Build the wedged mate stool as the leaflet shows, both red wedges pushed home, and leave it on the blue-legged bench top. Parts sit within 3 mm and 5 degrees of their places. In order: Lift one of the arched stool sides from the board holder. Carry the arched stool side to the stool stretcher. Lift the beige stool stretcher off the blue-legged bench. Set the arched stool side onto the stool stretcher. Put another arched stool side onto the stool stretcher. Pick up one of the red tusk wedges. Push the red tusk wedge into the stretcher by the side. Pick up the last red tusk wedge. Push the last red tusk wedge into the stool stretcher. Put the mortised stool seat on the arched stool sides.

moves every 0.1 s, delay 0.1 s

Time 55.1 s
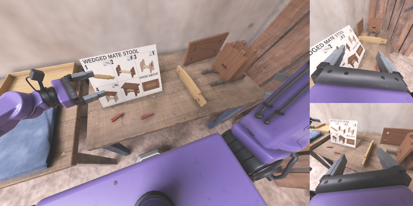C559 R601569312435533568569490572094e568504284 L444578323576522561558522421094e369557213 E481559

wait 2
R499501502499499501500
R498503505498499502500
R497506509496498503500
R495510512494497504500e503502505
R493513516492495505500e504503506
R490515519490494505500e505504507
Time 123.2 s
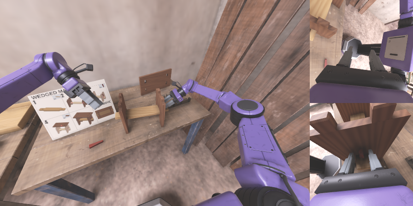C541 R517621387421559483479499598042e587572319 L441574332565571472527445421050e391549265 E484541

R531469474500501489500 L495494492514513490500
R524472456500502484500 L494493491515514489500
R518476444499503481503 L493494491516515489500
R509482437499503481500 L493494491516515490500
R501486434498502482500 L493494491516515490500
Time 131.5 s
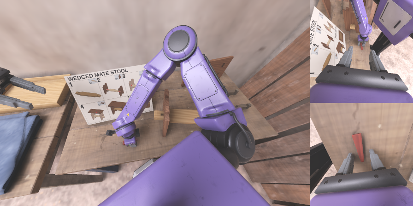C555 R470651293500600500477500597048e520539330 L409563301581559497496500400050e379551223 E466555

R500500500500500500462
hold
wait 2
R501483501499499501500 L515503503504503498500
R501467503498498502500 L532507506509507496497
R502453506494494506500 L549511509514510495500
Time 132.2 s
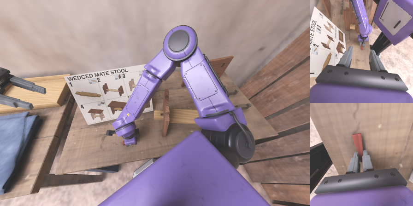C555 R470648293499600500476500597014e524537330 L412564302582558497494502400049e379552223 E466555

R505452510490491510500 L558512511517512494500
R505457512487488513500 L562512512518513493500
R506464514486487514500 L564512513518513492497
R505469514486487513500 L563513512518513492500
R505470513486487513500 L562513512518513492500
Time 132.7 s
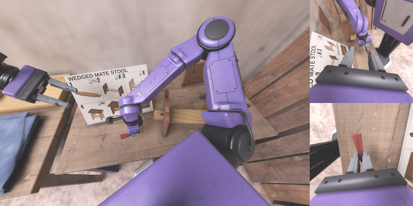C555 R472630297484597483461510592014e552538336 L437569306586551494477528407044e379558229 E466555

R506469512486487513500 L562514511518512492500
R506469513486487514500 L560514510517511492500
R507469514486487514500 L553515506513508494500
R507469513486487514500 L543514502508505497500
R507468512486486514500 L526509500
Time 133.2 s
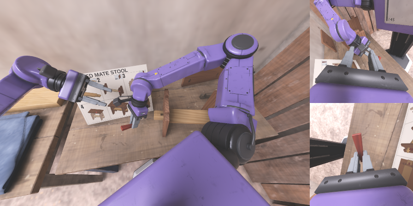C555 R475616303471587459441518579014e573550336 L462575310589544491467551421044e383565239 E466555

R506467513486486513500 L513506498501501500496
R504461517484488514500
R502455521481490517500
R499501500500501500500 L500500500500500500500 B500500500
hold
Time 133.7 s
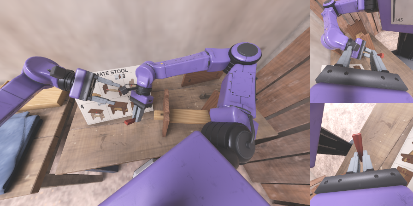C555 R479609305474578443423519561014e576553336 L466572313592540495471558423059e383565239 E466555

L503496500
hold
hold
R501496502499496499500
R502488505495494503500
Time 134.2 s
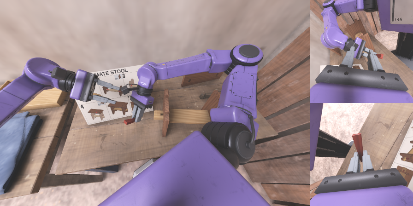C555 R478610305470578446427517566014e577554336 L466573312591541494470557423041e383565239 E466555

R503478510491492506500
R504472513488491509500 L500501500
R504469515487491511500 L501508498498502502500
R504470514487491512500 L501514496496503504500
R504474512489492510500 L501513496496503504500
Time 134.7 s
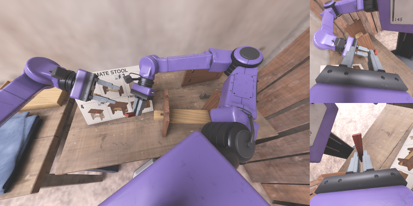C555 R479599310469566432418517554014e579557336 L466574312591542493468555423042e384565240 E466555

R503480509491494508500 L501507497
R502487505
R500494502497499502500 L500500499
hold
hold
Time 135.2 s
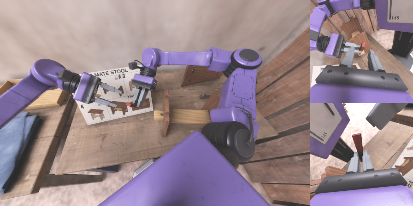C555 R480593313468556423413514547014e580557336 L467577311589544490465552422042e384565240 E466555

hold
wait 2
R500501499
hold
R500501499
hold
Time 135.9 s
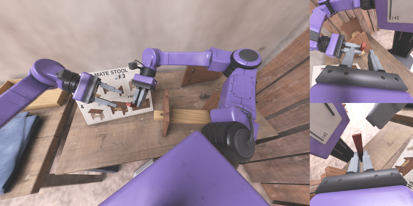C555 R480593313468555423413514547014e579558336 L467577311589544490465552422042e384565240 E466555

hold
L506505498501500499500
L512510496502499498500
L517513496503499498500
L518511496
L517509497
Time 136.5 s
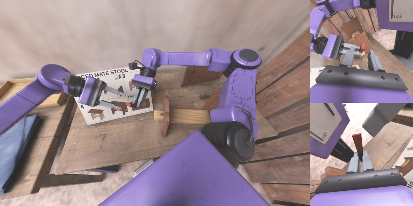C555 R480593313468555423413514547014e580558336 L471580310590543492467555423042e384567240 E466555

L515507498
L510505499
hold
hold
L500500500500500500460
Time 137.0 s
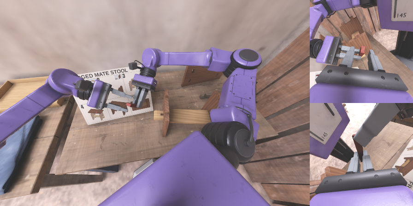C555 R480593313468555423413514547014e579558336 L475583309590543492467555423042e384569241 E466555

L500499500500500500460
L500499500500500500468
hold
R500500499500499500536 L500500500
hold
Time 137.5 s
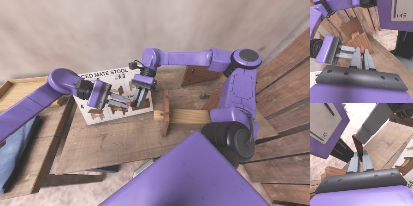C555 R480593313468556423413514547027e579558336 L475583309590543492467555423011e384569242 E466555

hold
hold
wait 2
R506491513500501499500
R511483526500502498500 L500500500499500500500
R513478536499507495500 L503503501494499501500
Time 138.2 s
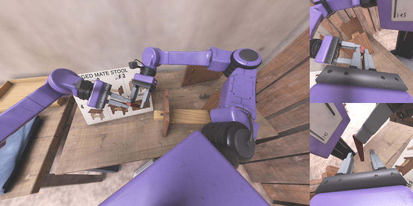C555 R481592315468556423413515547050e579557336 L476583309590543492467555423011e384569242 E466555

R511480537498512492500 L507507502489497503500
R508484534498517489500 L512510502483496504500
R506487531497518487500 L515511502481494505500
R505489528497519487500 L519512503479492505500
R505490527497519487500 L523512504480489506500
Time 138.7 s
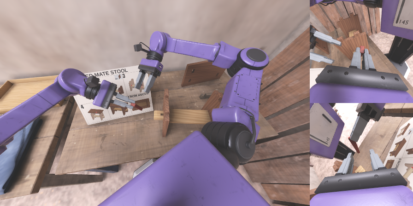C555 R485584330461558429427528562050e583556334 L480586310589545487469537412011e387568245 E466555

R506491527498520487500 L530511506483486507500e511486512
R507491527498520487500 L536510508486484508500
R508491527497520488500 L539511515488483510500
R509491527497520488500 L539515522488485511500
R509492527497520488500 L537522525490489511500
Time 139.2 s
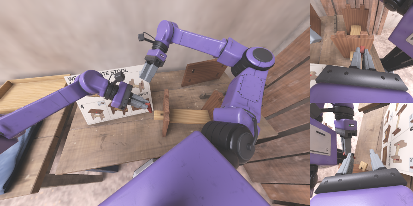C555 R488580342453564439455542579050e585554332 L494591314585553494487511401011e393562252 E466555

R510492528497520488500 L535529523492493509500
R511493527497520488500 L530531514496496506500
R511492527497520488500 L524528506
R512492525497520488500 L514518501
R512492526497521489500 L506508500
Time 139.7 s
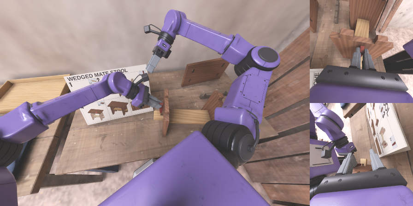C555 R493576355448571452493552585050e587553330 L508604321579561496494500400011e406561263 E466555

R514493526497521489500
R515493526497521489500
R517494526496520489500
R517494526497521490500
R518494526497521490500
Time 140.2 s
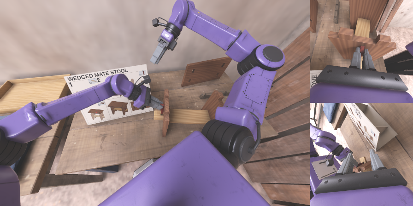C555 R500573367447577465528555578050e588551329 L508604321579561496495501400011e406561263 E466555

R519494525497521490500 L500500500
R520495525496521490500
R521495525496521491500
R521495525497522491500
R523495525497522491500
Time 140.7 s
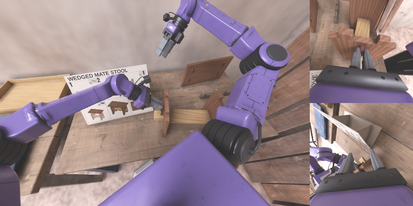C555 R509571378449583477559553561050e588549328 L508604321579561496495501400011e407562263 E466555

R524496524497522491500
R525496524497522492500
R525497523497522492500
R526498522497522492500
R527499521497522492500
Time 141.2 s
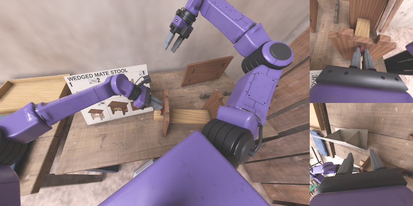C555 R519569388453588489580548537050e589548327 L508604321579561496495501400011e407562263 E466555

R527501520497522492500
R528501519498522492500
R529502518498522492500
R529503517498522492500
R530503516497522492500
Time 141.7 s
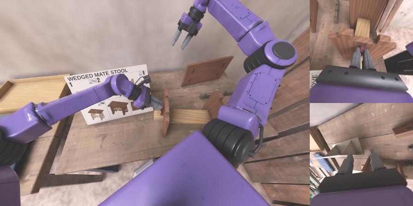C555 R533570397462593500593537502050e589547326 L508604321579561496495501400011e407562263 E466555

R530504515497522492500
R531505514498522492500
R531506513498522492500
R532507512498522492500
R532508512498522493500
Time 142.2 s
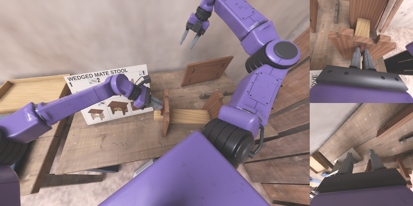C555 R545572403473596506592527473050e590546326 L508604321579561496495501400011e407562263 E466555

R532509511498522493500
R533509510498523493500
R534509509498523492500
R534510508498523492500
R535511507498522492500
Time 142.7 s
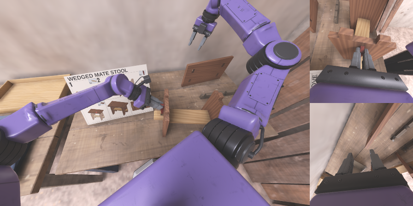C555 R561576408488599510578516439050e591547325 L508604321579561496495501400011e407562263 E466555

R535512506499522493500
R535513506499522493500
R535513505499523493500
R535513505498523493500
R536514504498523493500
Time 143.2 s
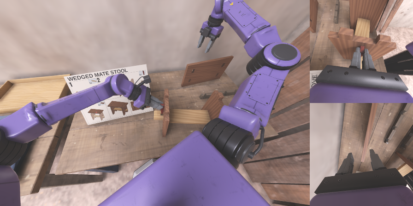C555 R575582410501600510557508418050e591548325 L508604321579561496495501400011e406562263 E466555

R535514503499521493500
R530512502499519493500
R525509502499515495500
R514505501500509497500
R507502500500504498500
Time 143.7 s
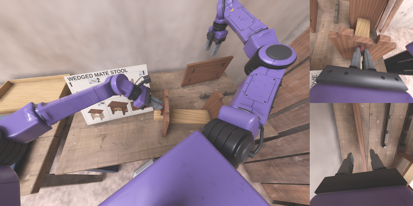C555 R589587411512599506530502405050e590549326 L508604321579561496495501400011e406562263 E466555

hold
hold
R499500500
hold
L500504499
L500508498
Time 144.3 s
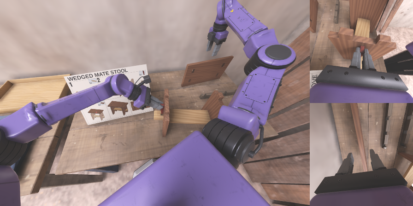C555 R589587411513599506529501404050e591549326 L508604321579561496495501400011e407562263 E466555

L500512498
L500513499e500502500
L500516500500499499500
L500519500500500498500
L500520500500500498500
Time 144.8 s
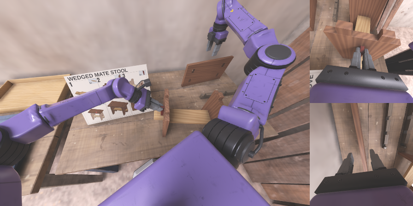C555 R589587411513599506529501404050e591549326 L508609321579561496495501400011e407563264 E466555

L500519499500500498500
L500516500
L501513499
hold
hold
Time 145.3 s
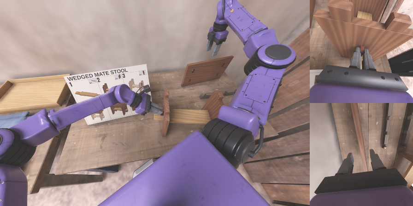C555 R589587411513599506529501404050e591549326 L508617321581559496495501400011e406569264 E466555

L500500500
L500500500
hold
L500500500500500500531
hold
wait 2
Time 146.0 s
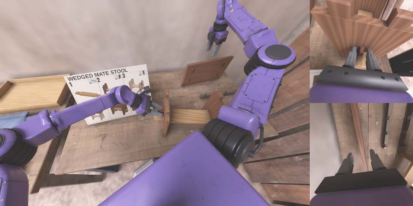C555 R589587411513599506529501404050e591549326 L509617321581559496495501400042e406569264 E466555

R501501500500500500508 L498498500
R504511501 L490491500
R508523502500501500511 L480483501
R509530502 L474478501
R509529502 L475479501
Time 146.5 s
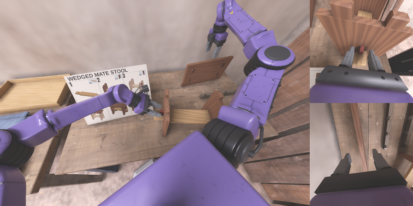C555 R591592412513599505529501404064e592552326 L504614321581559497495501400042e403567262 E466555

R506519501 L484486500
hold
hold
hold
hold
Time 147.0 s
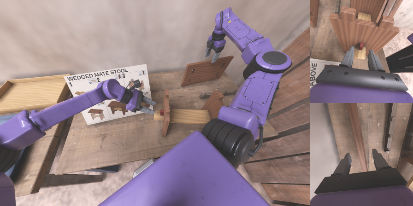C555 R593598412513599505529501404064e593554326 L499609321581559496495501400042e401566260 E466555

hold
R499499500
hold
R499499501
R500499500
R500499500
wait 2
E492497
E467487
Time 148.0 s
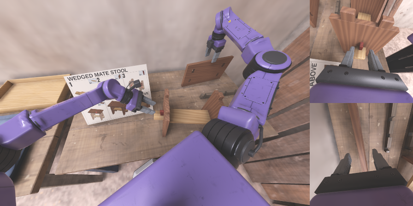C555 R593598412513599505529501404064e593554326 L499609321581559496495501400042e401566260 E466555

E435474
E406463
E397459
E410464
E441476
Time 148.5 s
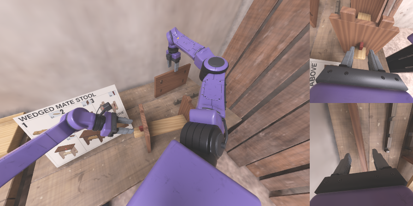C546 R523601432510599510561501421064e554557351 L468612313577559525531501405042e398568221 E445546

hold
hold
hold
hold
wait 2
R501509500
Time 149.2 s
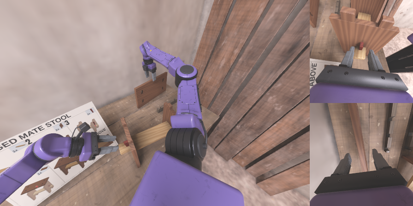C543 R493602432509599511572501431064e535558357 L456613307572559537545501411042e401569205 E437543

R501519501
R502526502
R502526502
R502524502
R502523501
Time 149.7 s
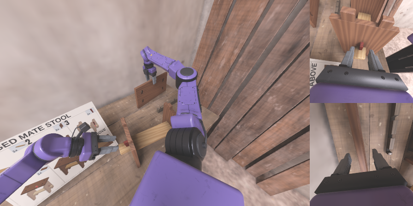C543 R493610433509599511572501431064e536561358 L456613307572559537545501411042e401569205 E437543

R502523501
R502523501
R501522502
R501520502
R501513501
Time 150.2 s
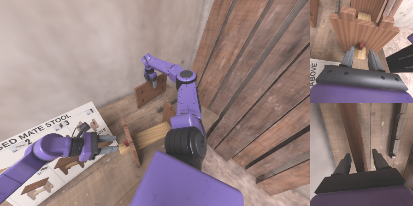C543 R494620433509599511572501431064e537564358 L456613307572559537545501411042e401569205 E437543

hold
hold
R500500499500500500460
R500500499500500500460
R500500500500500500460
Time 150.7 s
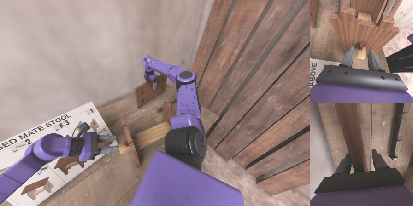C543 R494623434509599511572501431045e537565358 L456613307572559537545501411042e401569205 E437543

R500499500500500500471
hold
hold
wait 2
R499484499 L489496490500495500500
R495468497501500500500 L477493481500489500500
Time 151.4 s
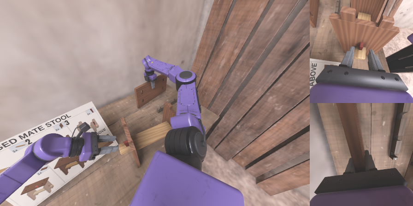C543 R494622433509599511572501431022e537565358 L456613306572559537546501411042e400569204 E437543

R481457489505502500500 L463489470499483500500e487485448
R465455479509503500500 L457487464499480500500e490481442
R452461472512504500500 L454486461499479500500
R448467470512504501500 L453487461499478500500
R447473470512504501500 L453488462498478500500
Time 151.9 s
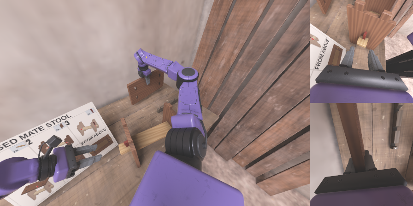C543 R480607426510597522568510428022e537560357 L438608292558559556570500428042e396563179 E437543

R448474468513504501500 L453487462498478501500
R448473467514503502500 L453487461498479501500
R448472466514502502500 L452486460499479501500
R449472466514501503500 L451487460498478500500
R449472465514501503500 L451487460498478500500e522492451
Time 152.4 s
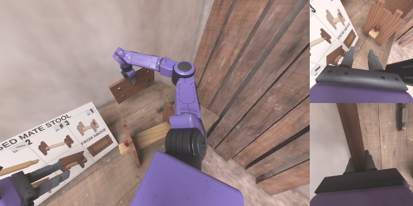C543 R460597414510592539564524427022e531554357 L419603277539561569588499452042e400559158 E437543

R450473464515500504500 L452487460498478500500
R450472463516499504500 L452487460498478501500
R451471463517498505500 L452487459498478501500
R451471462517497506500 L451487459498478501500
R452472461517496506500 L451487458498478500500
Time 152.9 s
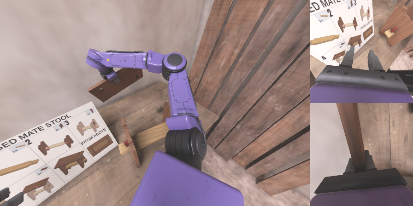C543 R438585398505580560562544435022e519545353 L398597260514562577599499484042e410558137 E437543

R453472460518495507500 L451487459498478500500
R454472458518494508500 L451487459498478500500
R455473456518493509500 L452488459498478501500
R456474453516492510500 L458489464498481501500
R458476450515492510500 L467491471498485501500
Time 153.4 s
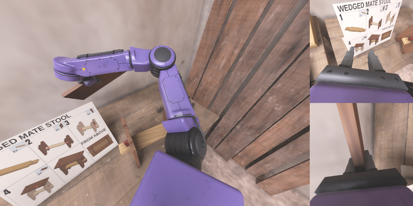C543 R417574381491562578559566454022e507537347 L377592242488564576599498516042e419562125 E437543

R460478448514491511500 L480495482499491500500
R462481446513490512500
R464483444512489514500 L497499497
R466485442510488514500
R467487440509487514500
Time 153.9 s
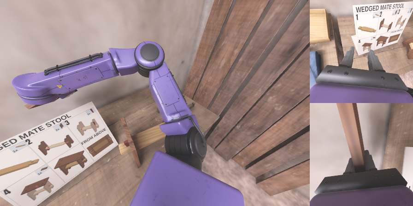C543 R400566357470542586550583476022e496532339 L370590236481564574596498527042e422564123 E437543

R469488439508487515500
R471490437507486515500
R473492436506486516500
R475493435505485516500
R477494437504485516500e480498479
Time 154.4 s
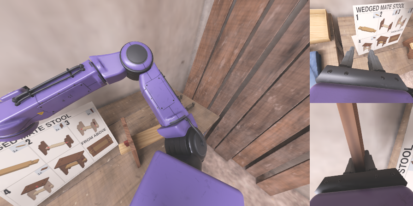C543 R385562328443523579530595494022e484531329 L370590236480564574596499527042e422564123 E437543

R481495444503487514500
R485496456502489511500
R492497473
R497498488501497503500
hold
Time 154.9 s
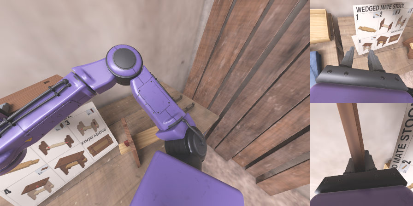C543 R379561310430512570517599499022e479531324 L370590236480564574596499527042e422564123 E437543

hold
hold
R501498500502500502500
hold
hold
L502499500
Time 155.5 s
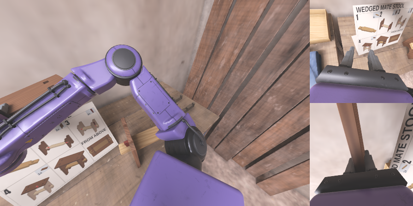C543 R379561310430511570516599500022e479531324 L370590236480564574596499527042e422564123 E437543

hold
hold
hold
R507495511496501499500
R514492523490502497500
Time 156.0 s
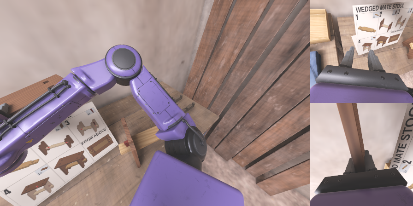C543 R379561310430511570516599500022e479531324 L370590236480564574596499527042e422564123 E437543

R521490536483503495500
R525490542480503495500
R525493544479503495500
R523497544479503496500 L500500499
R519502542478502497500
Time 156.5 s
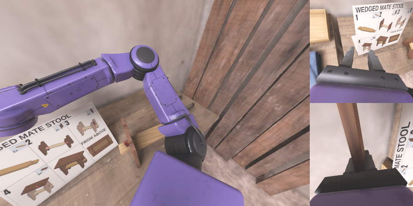C543 R388559328434539564525592469022e493536340 L370590236480564574596499527042e422564123 E437543

R517506541478501498500
R516511540478501499500
R514515539478500499500
R513521537478500500500
R513526535477499500500
